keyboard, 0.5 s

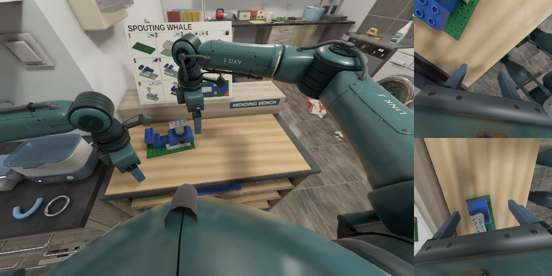R -45 315 373, 0 100 1, 27 1 -96, 109. L -215 371 211, 0 100 0, 62 0 -78, 70. Base. Head -7 48. Camera 465, 0 74 67, 100 0 0

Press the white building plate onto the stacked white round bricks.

R> d69 r22 s10
